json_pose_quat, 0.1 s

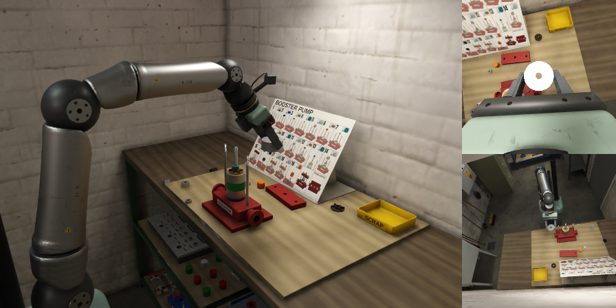R 602 54 282, 57 -6 -82, -11 -99 0, 57. Base. Camera 27 -688 597, 48 80 -35, 85 -52 -1
{"arm": {"position": [0.602, 0.054, 0.282], "rotation": [0.018, 0.953, -0.052, 0.299], "gripper": 0.057}, "base": [0.000, 0.000, 0.000]}

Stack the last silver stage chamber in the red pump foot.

{"arm": {"position": [0.586, 0.102, 0.292], "rotation": [0.006, 0.954, -0.014, 0.300], "gripper": 0.052}}
